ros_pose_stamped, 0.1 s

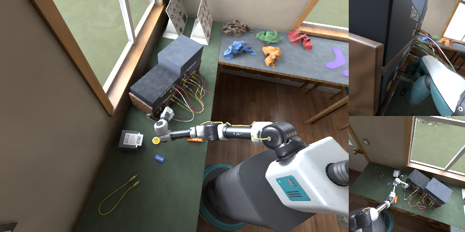R 311 -692 46, -5 -54 -84, -81 -47 35, 1, tips 18 34 107, 18 56 108, 6 45 63, -11 43 56, -22 41 51. Base. Camera 509 -140 1054, -22 -43 -88, -92 40 3
pose: {position: {x: 0.3108, y: -0.6923, z: 0.0458}, orientation: {x: 0.850, y: -0.444, z: 0.108, w: 0.261}}
gripper: {position: 0.0013}
thumb: {thumb_x: 0.0177, thumb_y: 0.0344, thumb_z: 0.1065}
index: {index_x: 0.0185, index_y: 0.0563, index_z: 0.1084}
middle: {middle_x: 0.0062, middle_y: 0.0450, middle_z: 0.0633}
ring: {ring_x: -0.0105, ring_y: 0.0427, ring_z: 0.0561}
little: {little_x: -0.0218, little_y: 0.0413, little_z: 0.0509}
base: {forward: 0.0000, left: 0.0000, turn_left: 0.000}

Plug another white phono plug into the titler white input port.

pose: {position: {x: 0.3115, y: -0.6935, z: 0.0456}, orientation: {x: 0.850, y: -0.444, z: 0.109, w: 0.261}}
gripper: {position: 0.0000}
thumb: {thumb_x: 0.0186, thumb_y: 0.0402, thumb_z: 0.1043}
index: {index_x: 0.0195, index_y: 0.0512, index_z: 0.1054}
middle: {middle_x: 0.0061, middle_y: 0.0445, middle_z: 0.0628}
ring: {ring_x: -0.0102, ring_y: 0.0428, ring_z: 0.0559}
little: {little_x: -0.0210, little_y: 0.0405, little_z: 0.0517}
base: {forward: 0.0001, left: 0.0000, turn_left: 0.000}
